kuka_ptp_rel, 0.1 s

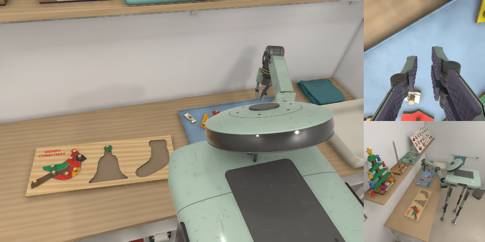R joints 65 103 -86 49 -82 102 14, 733 -428 82, -1 1 -100, -48 -88 -1, 19. Torso joints 505. Base. Camera -183 288 976, 66 -22 -72, -26 -96 6

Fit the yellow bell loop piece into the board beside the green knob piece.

PTP_REL {A1 -0.89, A2 -0.02, A3 -0.25, A4 -2.61, A5 -0.33, A6 -0.26, A7 -1.31}
